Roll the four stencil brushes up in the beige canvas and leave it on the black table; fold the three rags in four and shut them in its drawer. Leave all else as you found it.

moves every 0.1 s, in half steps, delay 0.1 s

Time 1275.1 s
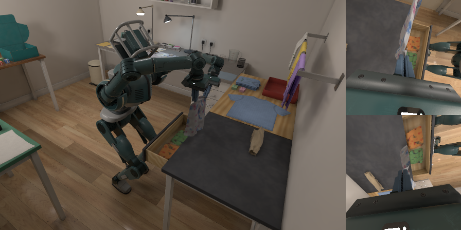C534 R539628479506599511414500551002e461582462 L560641516473585454413500550002e552613610

hold
hold
hold
hold
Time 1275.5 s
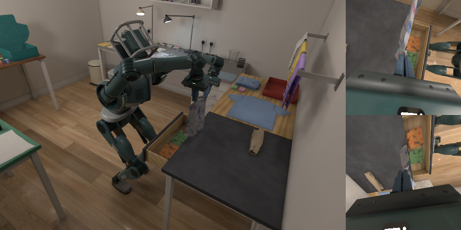C534 R539628479506599511414500551002e461582462 L560641516473585454413500550002e552613610

R500512497 L503512502
R501526496 L503524500
R505538494501500498500 L504536498500502500500
R506546492 L508544496
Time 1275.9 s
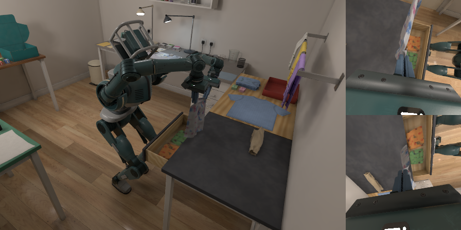C534 R539633479507599511414500551002e461583461 L560646515473585454414500550002e552615610

R509550491 L509546494
R513548489501500498500 L511544491e505510494
R517546487 L513542489
R519544484 L514542488501498498500
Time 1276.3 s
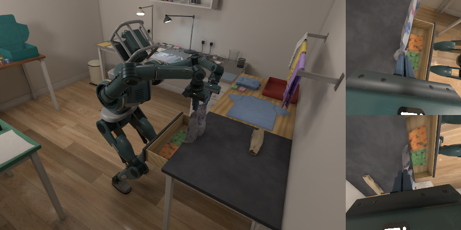C534 R541643477507599512414500551002e463587458 L562655513473585454414500551002e554619609

R524542478 L517540483
R526536474e522536484 L520536480500496500500
R526534474 L522534479
R527534473500500497500 L522534479501496498500
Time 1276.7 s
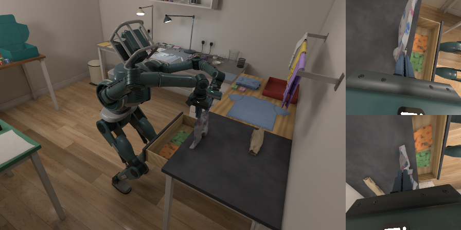C534 R547653471507599512414500551002e468594456 L567664509474585454413500548002e555622605

R529532474497500493500 L522534479501492496500
R529532474497500493500 L524534478499490494500
R530530472496500495500 L525532479497488493500e502506487
R530530472496500495500 L526532477497488493500e501502486
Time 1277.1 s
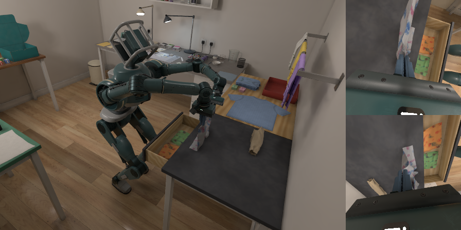C534 R554660466511599510414505550002e472599455 L572672504481585451409504542002e556625601

R530530472495500494500 L526530477499488492500
R531532471496500492500 L525530476499488492500
R531530473497500493500 L526532477500488493500
R531530473497500493500 L528532475500486493500
